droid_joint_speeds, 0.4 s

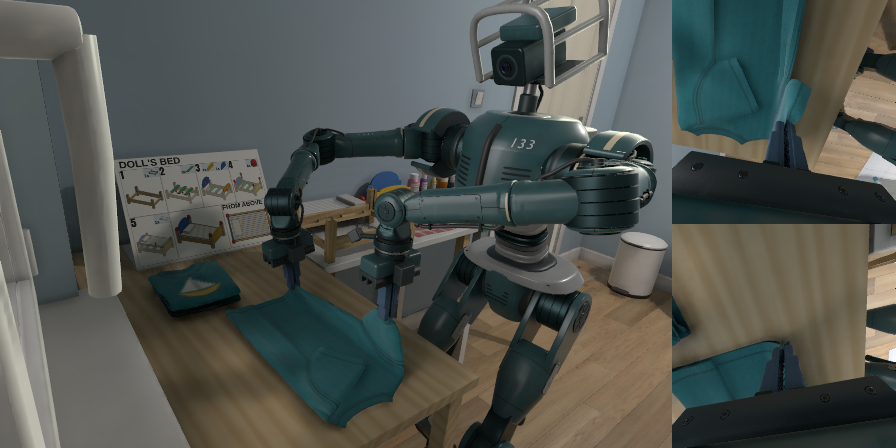R joints 83 43 -98 86 -88 83 -47, 478 -237 822, -16 0 -99, -99 -1 16, 4. L joints 97 19 -107 96 -85 75 -15, 440 40 876, 0 0 -100, -100 0 0, 3. Torso joints 355. Base. Camera 952 547 1312, -56 -75 -35, -81 59 5

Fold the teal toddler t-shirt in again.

[0.00, -0.17, 0.02, -0.35, 0.16, 0.19, -0.18, 0.95, -0.02, -0.09, 0.06, -0.41, 0.09, 0.09, -0.32, 0.97, 0.000, 0.000, 0.000, 0.000]
